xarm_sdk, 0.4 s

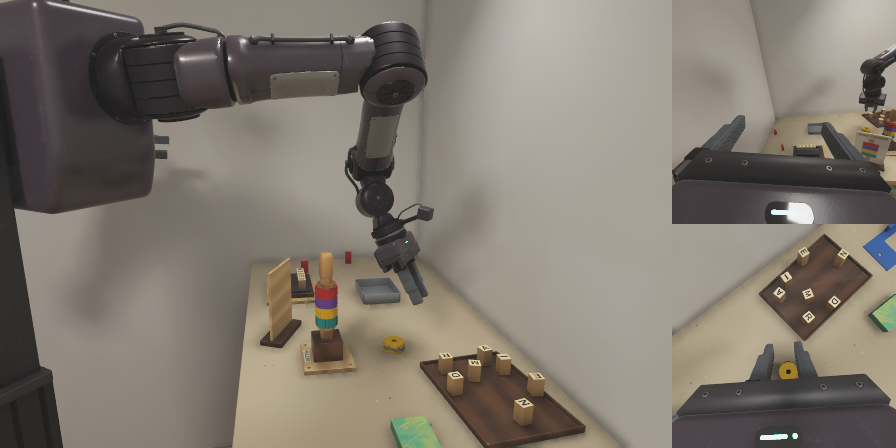R 439 -468 128, 1 -47 -88, -100 -4 0, 29. L 451 218 399, 70 -71 -7, -70 -67 -24, 110. Base. Camera -397 -720 475, 86 45 -23, 46 -89 0
right.set_servo_cartesian([439.0, -468.3, 128.4, 179.7, -27.9, -87.5])
right.set_gripper_position(222)
left.set_servo_cartesian([451.4, 217.5, 399.4, -106.6, -75.6, -119.4])
left.set_gripper_position(850)
base.move(0.0, 0.0, 0.0)

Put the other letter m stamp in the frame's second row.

right.set_servo_cartesian([394.3, -566.9, 110.7, 179.9, -35.5, -72.9])
left.set_servo_cartesian([450.8, 216.2, 399.0, -106.5, -75.6, -119.5])
base.move(0.0, 0.2, 0.0)
